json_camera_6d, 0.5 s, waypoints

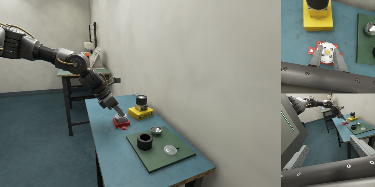R -37 114 -70, -36 -12 93, 93 -6 35, 110. L -94 90 707, 51 70 50, 39 33 -86, 28. Camera 391, 5 -94 -34
{"right": {"position": [-0.037, 0.114, -0.070], "rotation": [-0.014, -0.991, -0.133, 0.934, -0.060, 0.353], "gripper": 0.110}, "left": {"position": [-0.094, 0.090, 0.707], "rotation": [0.768, -0.632, 0.101, 0.388, 0.334, -0.859], "gripper": 0.028}}

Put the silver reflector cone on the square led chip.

{"right": {"position": [-0.037, 0.114, -0.070], "rotation": [-0.014, -0.991, -0.133, 0.934, -0.060, 0.353], "gripper": 0.110}, "left": {"position": [-0.076, 0.077, 0.692], "rotation": [0.765, -0.642, 0.055, 0.345, 0.335, -0.877], "gripper": 0.064}}
